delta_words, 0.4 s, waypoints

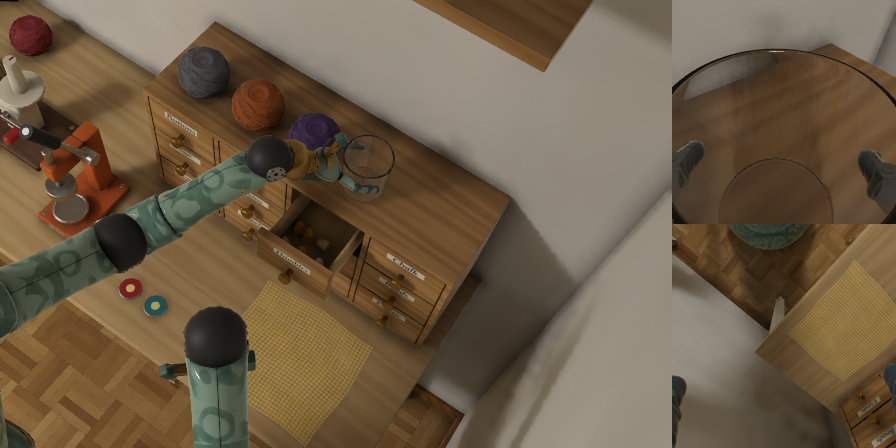R -56 940 279, 0 100 0, -19 0 98, 83, tips 0 -50 96, 0 49 97. L 138 1009 655, 88 42 23, 26 0 -97, 69, tips 0 39 97, 0 -40 97. Camera 1361, 8 87 48, 100 -9 0

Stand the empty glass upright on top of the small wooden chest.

R right 0 tipaway 0 L down 2 tipaway 0 open 8t500505500i500495500
